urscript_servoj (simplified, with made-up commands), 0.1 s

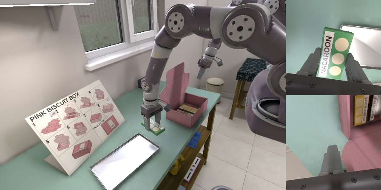R joints 28 37 25 93 47 24 -69, 470 -330 179, 25 20 -95, 1 98 21, 0. L joints 0 52 20 85 -1 23 -11, 488 187 109, 0 0 -100, 20 98 0, 55. Torso joints 829. Base. Camera 115 655 600, 59 -66 -47, -77 -63 -8
right: servoj([0.4866, 0.6451, 0.4423, 1.6194, 0.8208, 0.4215, -1.2073])
right: rq_move(255)
left: servoj([-0.0045, 0.8989, 0.3574, 1.4755, -0.0110, 0.4079, -0.1833])
left: rq_move(104)
set_torso([0.829])
set_base([0.000, 0.000, 0.0000])

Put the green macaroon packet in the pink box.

right: servoj([0.4868, 0.6446, 0.4429, 1.6193, 0.8224, 0.4213, -1.2087])
right: rq_move(250)
left: servoj([-0.1641, 0.8314, 0.3802, 1.5429, 0.0000, 0.3980, -0.0251])
left: rq_move(108)
set_base([0.000, 0.000, 0.0003])
